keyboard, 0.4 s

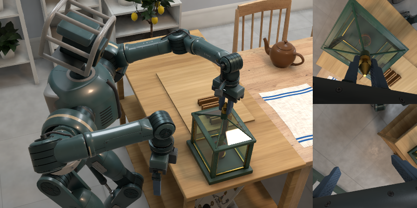R 14 986 811, 0 100 0, 19 0 98, 110. L 256 1047 1179, 0 100 0, -70 0 72, 24. Base. Camera 1321, 0 66 75, 100 0 0

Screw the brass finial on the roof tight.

L> e45 x24
